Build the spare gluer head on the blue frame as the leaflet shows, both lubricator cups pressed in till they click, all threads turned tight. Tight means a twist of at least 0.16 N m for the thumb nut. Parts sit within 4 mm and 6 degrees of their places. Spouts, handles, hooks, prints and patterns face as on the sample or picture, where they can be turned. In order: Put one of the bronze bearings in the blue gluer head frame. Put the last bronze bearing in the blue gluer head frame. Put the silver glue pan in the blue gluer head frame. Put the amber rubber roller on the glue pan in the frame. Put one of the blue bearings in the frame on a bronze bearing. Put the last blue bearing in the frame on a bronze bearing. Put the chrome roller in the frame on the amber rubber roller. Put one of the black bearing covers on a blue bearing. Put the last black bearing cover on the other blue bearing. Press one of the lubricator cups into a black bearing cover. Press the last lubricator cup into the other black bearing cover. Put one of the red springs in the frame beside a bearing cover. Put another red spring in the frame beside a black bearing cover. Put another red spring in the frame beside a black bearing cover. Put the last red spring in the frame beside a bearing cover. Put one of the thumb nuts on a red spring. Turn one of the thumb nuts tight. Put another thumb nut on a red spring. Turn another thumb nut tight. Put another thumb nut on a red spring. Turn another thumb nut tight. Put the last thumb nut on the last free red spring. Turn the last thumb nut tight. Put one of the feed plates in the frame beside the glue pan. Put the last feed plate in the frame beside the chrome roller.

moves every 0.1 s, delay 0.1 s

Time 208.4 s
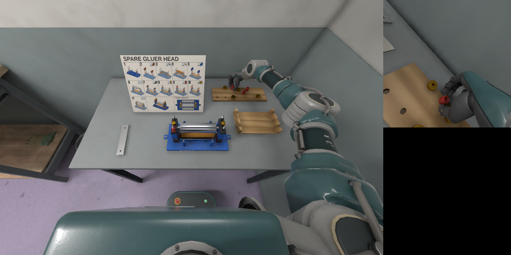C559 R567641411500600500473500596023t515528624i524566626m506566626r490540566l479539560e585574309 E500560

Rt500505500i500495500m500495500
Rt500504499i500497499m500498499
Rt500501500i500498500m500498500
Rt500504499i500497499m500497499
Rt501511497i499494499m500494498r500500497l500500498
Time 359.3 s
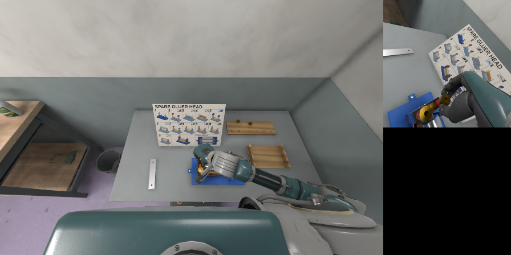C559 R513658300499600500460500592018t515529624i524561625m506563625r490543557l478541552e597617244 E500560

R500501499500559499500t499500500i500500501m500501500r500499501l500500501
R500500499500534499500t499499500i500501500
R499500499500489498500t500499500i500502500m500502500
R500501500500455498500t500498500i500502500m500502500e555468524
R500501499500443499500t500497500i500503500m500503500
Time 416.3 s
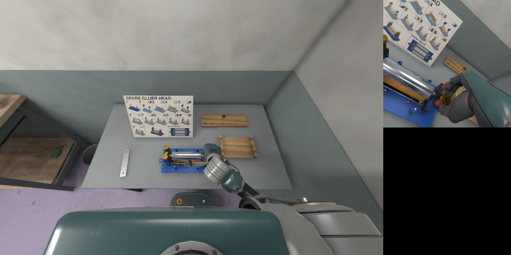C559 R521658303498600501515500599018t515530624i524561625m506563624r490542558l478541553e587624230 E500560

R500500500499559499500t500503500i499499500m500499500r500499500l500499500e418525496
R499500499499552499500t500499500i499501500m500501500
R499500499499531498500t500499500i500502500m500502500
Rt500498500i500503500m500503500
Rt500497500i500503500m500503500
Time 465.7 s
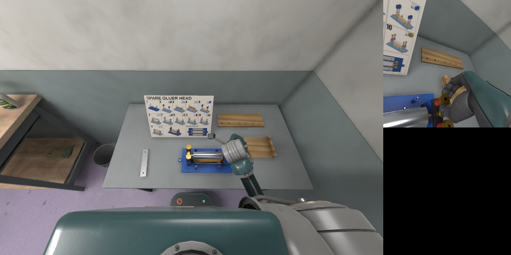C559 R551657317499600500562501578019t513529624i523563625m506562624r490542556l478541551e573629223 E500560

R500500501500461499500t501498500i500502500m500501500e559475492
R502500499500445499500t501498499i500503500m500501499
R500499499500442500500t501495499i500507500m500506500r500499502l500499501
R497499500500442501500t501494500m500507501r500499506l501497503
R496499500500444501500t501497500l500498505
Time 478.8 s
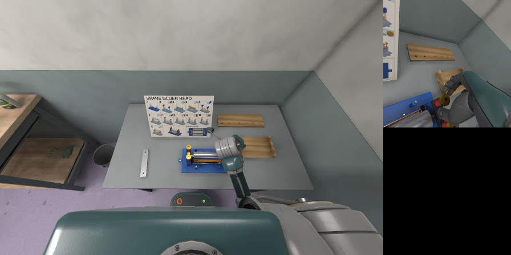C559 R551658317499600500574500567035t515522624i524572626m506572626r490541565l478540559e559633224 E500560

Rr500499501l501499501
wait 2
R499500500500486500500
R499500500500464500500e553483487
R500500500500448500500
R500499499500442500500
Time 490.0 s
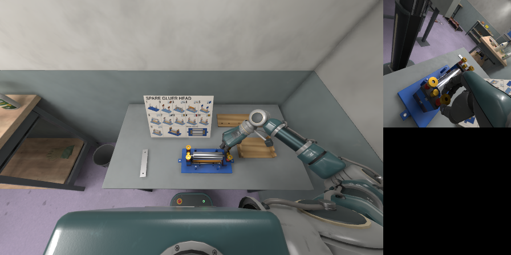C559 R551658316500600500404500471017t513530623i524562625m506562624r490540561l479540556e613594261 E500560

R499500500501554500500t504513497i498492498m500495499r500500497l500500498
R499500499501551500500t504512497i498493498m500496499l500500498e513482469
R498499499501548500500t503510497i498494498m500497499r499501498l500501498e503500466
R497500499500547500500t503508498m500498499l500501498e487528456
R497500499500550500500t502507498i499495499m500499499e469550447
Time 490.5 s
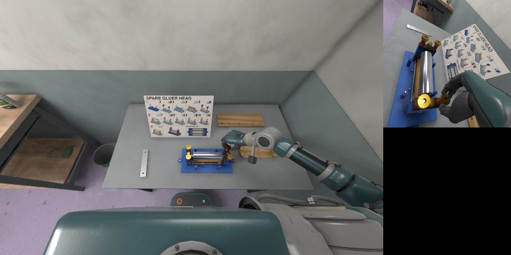C559 R551658316500600499419500559018t515529624i524563625m506562624r490541557l479541552e620587244 E500560

R499500499501553499500t503510497i499494498m500498499r500501499l500501499
R500500499501556499500t504515496i499493498m500496499r500502499e437564452
R500500499501558499500t504517495i498491497m500494498
R500500499500560499500t504521493i498489496m500493497
R500500500499560498500t503514496i499492498m500495498
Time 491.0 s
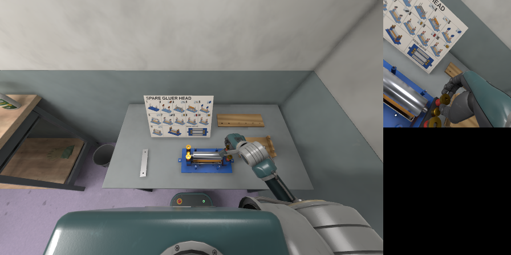C559 R551658317498600500502500600017t515530624i524563625m506561624r490543556l478542551e594617220 E500560

R500500500499559499500t500504499i500497499m500499499e413537508
R499500500500548499500t500499500i500501500m500501500e445521517
R499500500500508499500t500498500i500501500m500502500
R501500500500467499500t501498500i499502500m500502500
R501500499500446499500t500498500i500503500m500502500
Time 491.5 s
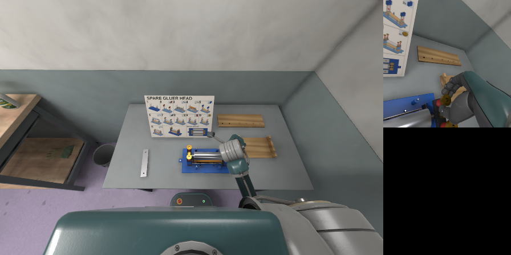C559 R552658317499600500556500583022t515527624i524564625m506564624r490543556l478542551e566631221 E500560

R500499499500443500500t500495500i500506500m500506500r500499502l500499501
R498498500500442500500t500494500i500506500m500506501r500497503l500498503
R496499500500442500500t500497500m500505501r500498506l501498506
R496499501500445501500l500500504
R498499500500448501500r500500503l500500503
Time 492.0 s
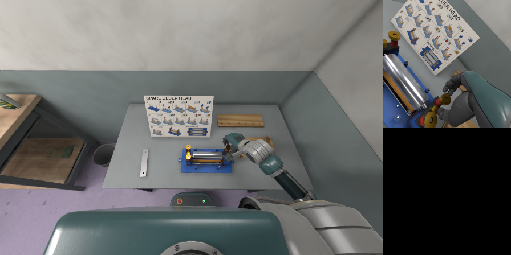C559 R550659316501600500459501591034t515522624i524571625m506571625r490540561l478540556e605608226 E500560

R500499500500452501500r500500502l500500502e532454542
R501499500500455501500r500500502
R500499500500454501500r500500502
R499499499500448501500r500500502l501500501
R497499499500444501500t500503500i500497500m501496500l501499501
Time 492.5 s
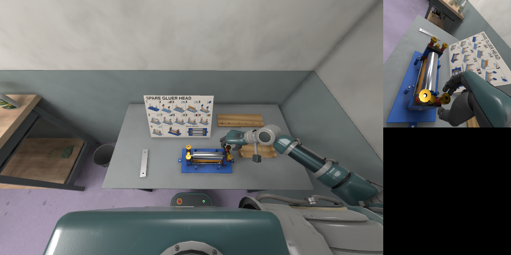C559 R551658316501600500404501529034t515522624i524571625m506571625r490540565l478540558e619589245 E500560

R497499499500442501500t500504500i500496500m501495500r500500501
R497499499500441500500i500496500m500495500
R498499498499441500500t500503500i500496500m500496500
R499499499499441499500t500503500i500496500
R499499499500442499500e476504542
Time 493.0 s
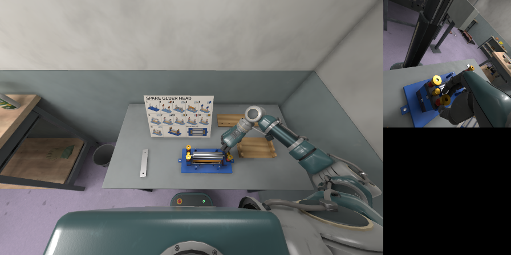C559 R551658316499600500426500433024t515526624i524566625m506565625r490540566l479539559e609598265 E500560

R499499499500455499500t500503500e487489537
R499500499500494499500t500507498i499497499m500496498e504484513
R500500499500531499500t501520494i498491497m499490496r500500498l500501498
R499500498500549500500t503530488i498485495m499484493r500500497l501500497
R499499499500552500500t504531487i498485494m499484493r500500497l501500497
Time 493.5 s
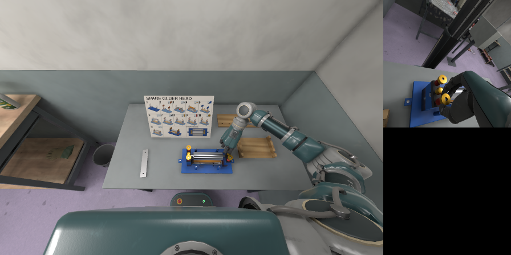C559 R551658315500600500439500421018t515530623i523562625m506563625r490540565l479540558e607595274 E500560

R498499499500553500500i498485495m499484493r500500497l501500498
R499499499500553500500t505529488i498487495r500500497l500500498
R499499499500553500500t504525491i498488497m500487495r500500497l500500498
R499499500500552500500t504520493i498491497m501490496r500500497l500500498
R499500500501548500500t503514496i498494498m501493497r500501497l500501498
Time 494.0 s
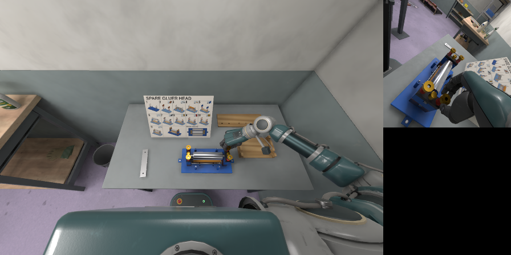C559 R551658316500600499400500503016t514531623i524562625m506562625r490540560l479539554e617589256 E500560

R499500499501545500500t503508498i498496498m500495498l500501498e508489474
R498500499500544500500t502505499i499497499m500497499l500501498e500508468
R497500499500543500500t502505499i499497499r500501499e488530458
R498500499500545500500t502508498i499496499m500496499l500501499e475545453
R499500499500549499500t502513497i499495499m500495498r499501499
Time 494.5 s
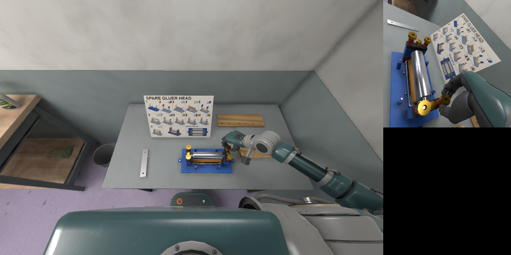C559 R550658316499600499432500574019t515528624i524562625m506562625r490541557l478541551e619589240 E500560

R500500499500552499500t503516495i499494498m500493497r499501499
R500500499501553499500i499493498r500502499
R500501499500554498500t503514496
R500500499500554498500
R499500499499544499500t502513497i498493498m499494498
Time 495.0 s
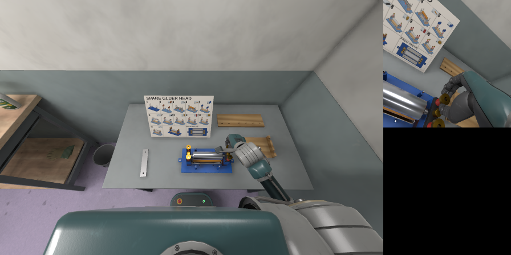C559 R551659317499600500518500598018t516530624i524563625m507562625r490543556l478542551e592618221 E500560

R499500500499524499500
Rt501512497i498494498
Rt501506498i499497499m500497499
Rt501506498m500498499
R499500499500509500500
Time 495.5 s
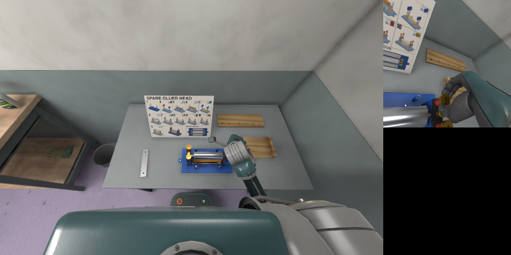C559 R551658317500600500547500588019t516528624i524563625m506561625r490543556l478542551e575628221 E500560

R499500499500527500500t501510498i499496499m500497499r499500501
R499500500500534500500t500506499i499497500m500498500
R498500500500521499500t500501500i500499500m500500501r500500499
R499500500500507499500t500499500i500501500m500501500r501500499
R500500500t501498500i500502500m500501500
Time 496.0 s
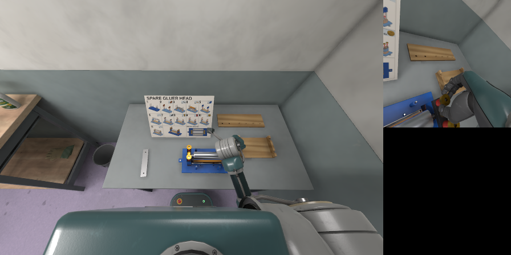C559 R552658317500600501575500567020t515528624i524563625m506562626r490543556l478542551e560633223 E500560

Rt501498500i500503500m500502500
Rt501498500i500503500m500503500
Rt500495500i500506500m500508500r500498502l500499501
Rt499496500r500498506l501498505
Rt499498500i500504500r499500505l500499504
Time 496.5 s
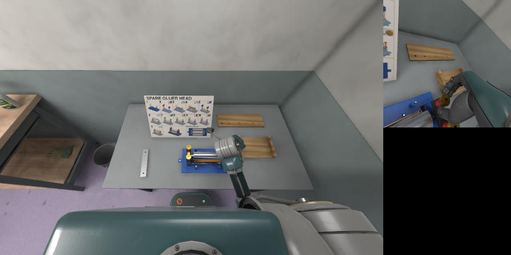C559 R551658317500600500575500566031t516523624i524569625m506568625r491542557l478541552e559633224 E500560

R499500499500497500500r499499503l500499503
R499500499500480500500r499500502l500500502e531492492
R499500500500460500500m501501500r500500502
R500499499500448500500r500500502l501500502
R499499499500445501500r500500502e583456497
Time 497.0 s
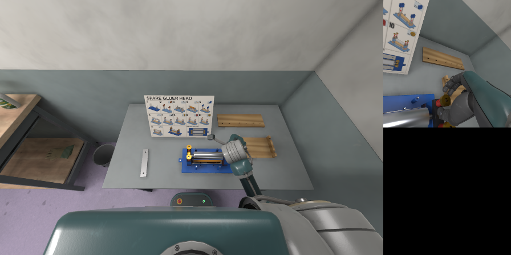C559 R551658317500600500546500589035t515522624i524571625m506572625r490541563l478540557e571630221 E500560

R497499500500444501500r500500502l500500502
R497499500500445501500l500500502
R497499500500446501500r500499501
R497499500500447501500r500499501
R499499500500451501500
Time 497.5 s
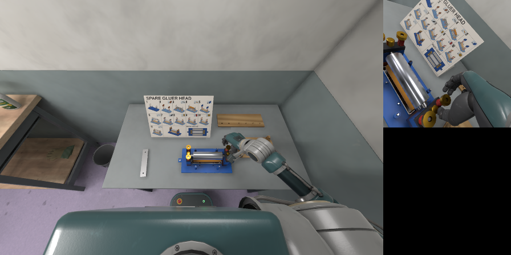C559 R550659317501600499451501587035t515522624i524572625m507572625r490541565l478539559e609604229 E500560

R501498500500455501500
R501499499500457501500
R499499499500456501500
R498499499500453501500t500502500i500498500m500497500
R497498499500449501500t500505500i500495500m500495500
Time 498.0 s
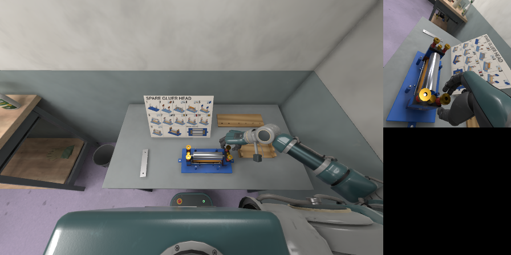C559 R551659316501600500403501525035t515522624i524571625m507572625r490540566l478539560e619588247 E500560

R498499498500447501500m500495500
R498499498500445500500t499504500i500495500m500494500
R499499499499445500500t499504500i500496500
R499499499499445499500t500502499i500499499m500499499
R499500499500450499500t501512497i499495499m499495498r500500498l501500498
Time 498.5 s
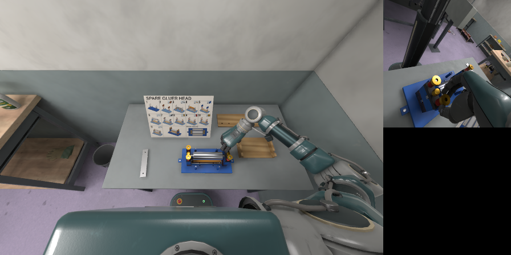C559 R551658316499600500424499435022t515528624i524565625m507564626r490540566l478539560e610597265 E500560

R499500499500484499500t502522493i498490497m499490496r500500497
R499500499500526499500t502531487i498486495m499486493r500500497l501500497
R499500498500550499500i498486494r500500497
R499499499500555500500t502530488i498485495m500485494r500500497l500500498
R498499500500556500500t505528489i498487496m500485494r500500497l500500498
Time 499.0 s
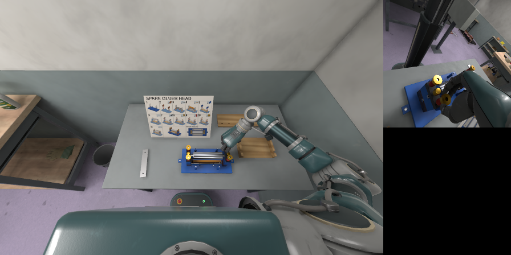C559 R551659316500600500415500448016t512531623i524561624m506563624r490540562l479539556e609598266 E500560

R498499501501556500500t509525491i498490497m499487495r500500497l500500498
R498499501501553500500t511519494i498494498m499490496r500501497l500501498
R499500502501550500500t513513497i498498499m499493498l500501498
R498500502500549500500t514508498i498498499m500495498r500501498l500501498e506495467
R497500498500549500500t511505499i498497499m500497499r500501498l500501498e490522455
